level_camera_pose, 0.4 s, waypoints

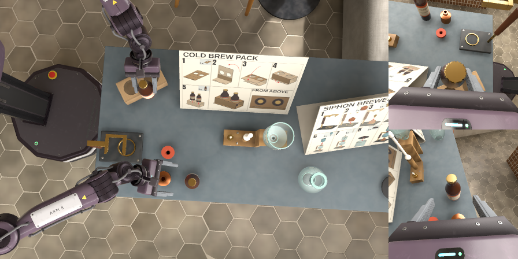R -86 1278 -52, 69 71 -11, -16 0 -99, 88. L -175 1252 257, -1 82 -57, -100 0 2, 53. Camera 1436, -1 100 9, 100 1 0
R478819237569571489484500401088 L456813314499582443400500502053

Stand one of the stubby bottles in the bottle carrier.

R479819237569571489484500401088 L457816331499582443400500502040
